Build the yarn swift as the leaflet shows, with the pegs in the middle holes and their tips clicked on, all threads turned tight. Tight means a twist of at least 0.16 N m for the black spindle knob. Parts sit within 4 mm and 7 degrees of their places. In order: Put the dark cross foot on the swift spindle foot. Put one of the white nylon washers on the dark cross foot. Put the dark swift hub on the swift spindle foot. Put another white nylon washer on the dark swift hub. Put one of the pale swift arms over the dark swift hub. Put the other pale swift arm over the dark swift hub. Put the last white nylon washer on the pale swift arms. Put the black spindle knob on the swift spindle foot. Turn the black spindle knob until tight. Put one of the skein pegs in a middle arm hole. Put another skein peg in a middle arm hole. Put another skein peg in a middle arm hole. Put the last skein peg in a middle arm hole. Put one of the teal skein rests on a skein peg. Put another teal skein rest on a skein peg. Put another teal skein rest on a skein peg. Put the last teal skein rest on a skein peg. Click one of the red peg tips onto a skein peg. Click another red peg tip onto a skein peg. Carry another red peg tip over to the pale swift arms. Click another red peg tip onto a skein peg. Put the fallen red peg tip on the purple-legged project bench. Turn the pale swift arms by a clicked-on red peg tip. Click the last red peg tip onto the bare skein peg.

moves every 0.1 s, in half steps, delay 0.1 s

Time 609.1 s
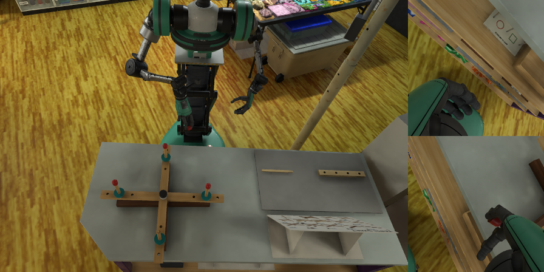C554 R500778484482593532546537419076t515506624i522630607m504565625r487631604l472567609e433750537 L576796518410542490459423549052t515487624i521420625m504419625r488420621l473417610e604738619

B503505505
B503504504
B503504504
B503503503
B502503503
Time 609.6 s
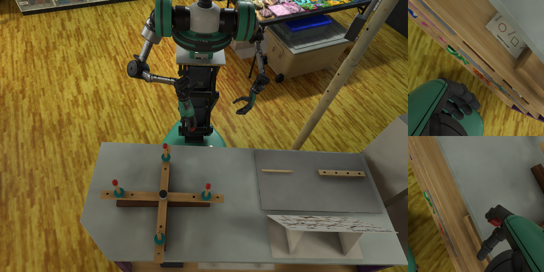C554 R504778482481593532548537420076t515506624i522630607m504565625r487631604l472567609e437750534 L579796518410542488458423548052t515487624i521420625m504419625r488420621l473417610e606738619

B502503503
B502503503
B502502503
B501502502
hold
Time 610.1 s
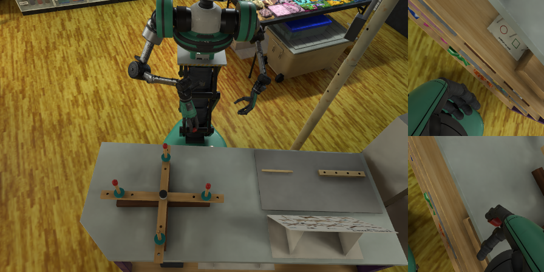C554 R506778481481593532548537421076t515506624i522630607m504565625r487631604l472567609e438750532 L581796517410542487458423548052t515487624i521420625m504419625r488420621l473417610e606738619

B500501501
hold
hold
B501500500
B501501500
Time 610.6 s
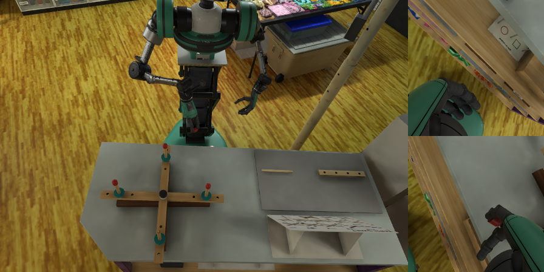C554 R507778481481593532549537421076t515506624i522630607m504565625r487631604l472567609e439750532 L581796517410542487457423548052t515487624i521420625m504419625r488420621l473417610e606738619

B501501501
B501502502
hold
B501502502
B501502502
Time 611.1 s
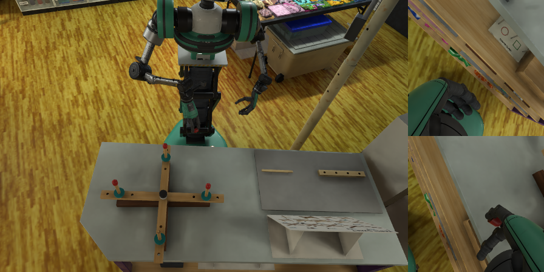C554 R508778480481593532549537421076t515506624i522630607m504565625r487631604l472567609e439750531 L582796517410542487457423547052t515487624i521420625m504419625r488420621l473417610e607738619

B502503503
B502503503
B503503504
B503504504
B503504504
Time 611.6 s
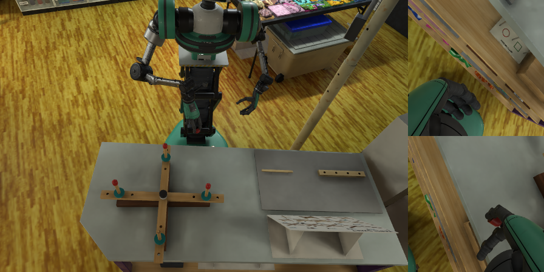C554 R510778479481593531550537421076t515506624i522630607m504565625r487631604l472567609e441750530 L584796517410542486457423547052t515487624i521420625m504419625r488420621l473417610e608738619

B502504504
B503504505
B503505505
B503505505
B503504504
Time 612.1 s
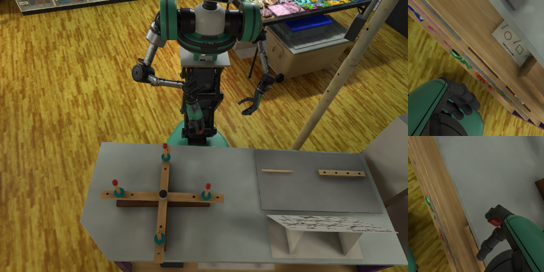C554 R514778477480593531551537422076t515506624i522630607m504565625r487631604l472567609e445750527 L587796517411542484456423546052t515487624i521420625m504419625r488420621l473417610e610738619

B503504505
B503505505
B503505505
B504505505
B503505505
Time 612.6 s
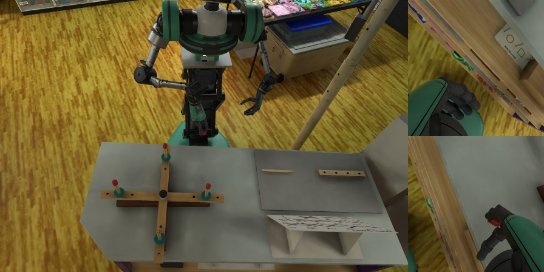C554 R518778476480593531552537423076t515506624i522630607m504565625r487631604l472567609e448750524 L591796516411542483455423546052t515487624i521420625m504419625r488420621l473417610e611738619

B503505505
B503504505
B503504505
B503504504
B503504504
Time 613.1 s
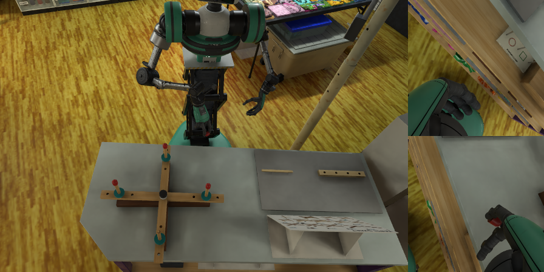C554 R522778474479593530554537424076t515506624i522630607m504565625r487631604l472567609e451750521 L594796516411542481454423545052t515487624i521420625m504419625r488420621l473417610e613738619

B503504504
B502504504
B502503503
B502503503
B502502503
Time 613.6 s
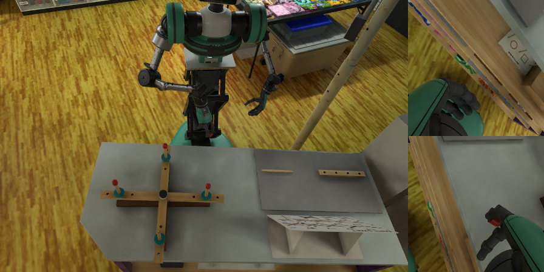C554 R525778473479593530555537425076t515506624i522630607m504565625r487631604l472567609e453750519 L597796516411542480454423544052t515487624i521420625m504419625r488420621l473417610e614738619

B502502503
B501502502
B501502502
hold
hold
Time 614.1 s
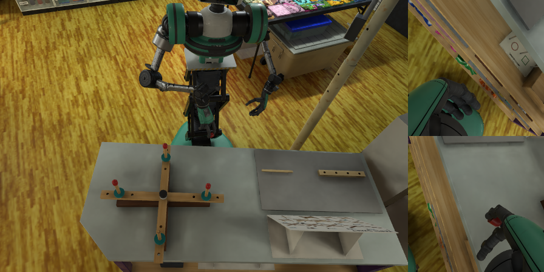C554 R527778472478593530555537425076t515506624i522630607m504565625r487631604l472567609e455750518 L598796516412542479453423544052t515487624i521420625m504419625r488420621l473417610e614738619

B500501500
hold
Ri500500501
B501500501
B501501501
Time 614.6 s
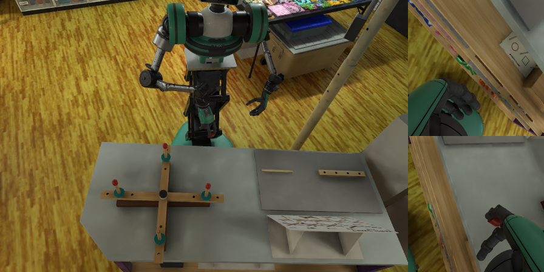C554 R528778472478593530555537425076t515506624i522630607m504565625r487631604l472567609e455750518 L599796516412542479453423544052t515487624i521420625m504419625r488420621l473417610e615738619

B501502502
B501502502
B502502502
B502502502
B502503503
